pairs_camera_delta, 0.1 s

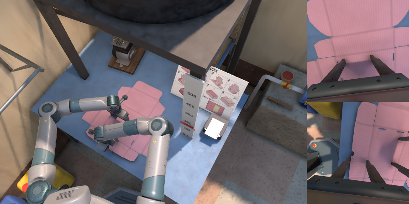R -245 266 1579, 10 39 92, 51 -81 28, 64. L -206 117 1671, 7 44 90, 85 44 -28, 99. Base. Camera 1548, -7 -44 -89

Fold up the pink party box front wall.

R: position x=+0 y=+9 z=+14 grip=-1 | L: position x=+0 y=+8 z=+14 rotation rx=-0.2 ry=-0.3 rz=+0.5 grip=+1 | base forward=+0 left=+0 turn_left=+0.0
